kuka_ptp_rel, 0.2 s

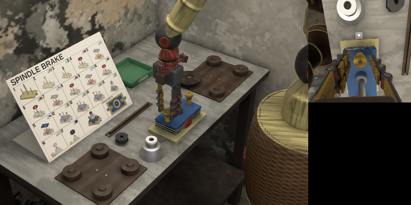R joints 6 5 39 106 0 29 -71, 475 -50 109, 0 0 -100, 90 -43 0, 44. Torso joints 263. Base. Camera 223 1225 1072, 19 -79 -58, -97 -22 -1

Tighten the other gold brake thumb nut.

PTP_REL {A1 0.01, A2 0.04, A3 -0.04, A4 0.04, A5 0.11, A6 -0.07, A7 -25.58}
